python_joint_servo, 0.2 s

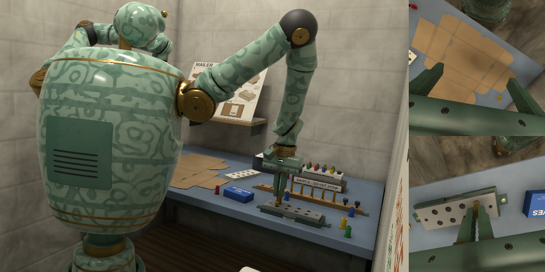R joints 31 135 -76 139 102 -33 34, 170 -488 868, 0 1 -100, 31 95 1, 7. L joints 140 11 -97 108 157 -97 121, 349 -15 1093, 0 0 -100, 0 100 0, 110. Torso joints 258. Base. Camera -804 -456 1203, 96 21 -18, 23 -97 7
right.servo_j([0.533, 2.360, -1.333, 2.418, 1.782, -0.582, 0.589])
right.gripper.move(0.007)
left.servo_j([2.449, 0.191, -1.685, 1.884, 2.737, -1.689, 2.112])
left.gripper.move(0.110)
torso.move(0.258)
base.move(0.000, 0.000, 0.000)

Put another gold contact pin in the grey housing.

right.servo_j([0.525, 2.342, -1.338, 2.413, 1.746, -0.572, 0.616])
right.gripper.move(0.000)
